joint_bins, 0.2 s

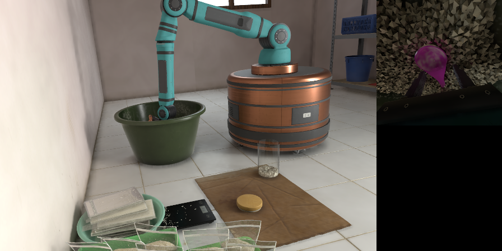R joints 45 67 109 46 -22 -7, 525 -558 83, 4 -42 -91, 100 10 -1, 66. Camera 1736 435 648, -81 -51 -28, -51 86 -7

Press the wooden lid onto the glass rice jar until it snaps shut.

126 113 139 130 130 118 154
